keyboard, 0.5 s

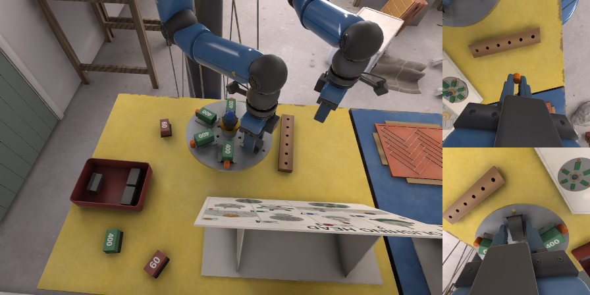R 95 547 383, 0 100 0, -56 0 -83, 41. L 285 518 451, 0 100 0, 56 0 83, 14. Base. Camera 645, 1 84 55, 100 -1 0

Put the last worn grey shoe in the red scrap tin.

R> x40 L> x14
